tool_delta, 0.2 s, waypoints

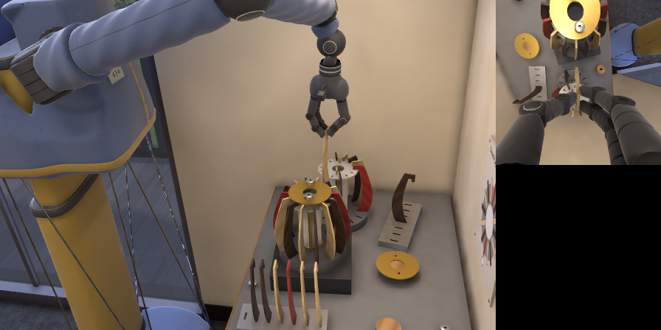R 167 689 1344, -5 100 4, -88 -7 47, 0, tips 0 -11 176, 15 9 177, -15 9 178. Base. Camera 1071, -5 51 86, 100 10 0

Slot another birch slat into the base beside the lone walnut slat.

R490495577501499499500t500528484i500479490m500477488 B500500500
